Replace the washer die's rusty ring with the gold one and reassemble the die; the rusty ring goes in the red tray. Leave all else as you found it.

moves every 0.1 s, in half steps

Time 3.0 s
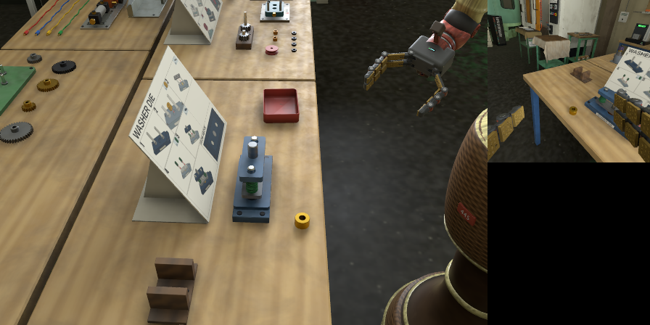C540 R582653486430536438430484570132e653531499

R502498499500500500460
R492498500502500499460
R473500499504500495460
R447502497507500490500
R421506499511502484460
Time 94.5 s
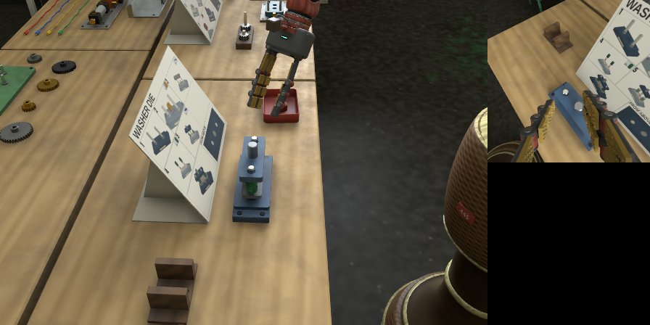C540 R511653486463583459424498565046e618534488

done
